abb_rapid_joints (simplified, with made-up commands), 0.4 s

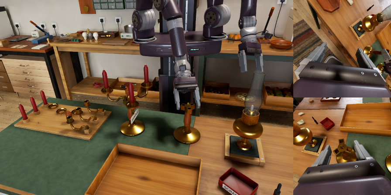R joints -37 11 85 66 -139 39 -14, 477 10 157, 80 8 -60, 10 -100 0, 72. L joints 44 -11 53 133 -45 -30 -148, 301 313 235, 55 5 -83, 43 -87 24, 94. Torso joints 869. Base. Camera 1247 -93 633, -87 -8 -49, -6 100 -5
T_ROB_R: MoveAbsJ [-37.0,11.5,85.2,66.1,-139.0,39.3,-13.6], v10, fine, tool0;
T_ROB_R: g_MoveTo 72.2;
T_ROB_L: MoveAbsJ [44.1,-11.0,52.8,132.6,-45.2,-29.6,-147.8], v10, fine, tool0;
T_ROB_L: g_MoveTo 94.0;
Set_torso [869.5];
Set_base [0.0,0.0,0.0];

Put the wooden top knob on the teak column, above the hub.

T_ROB_R: MoveAbsJ [-37.2,2.0,84.2,74.5,-135.6,37.8,-15.6], v100, fine, tool0;
Set_base [0.0,-0.1,0.0];
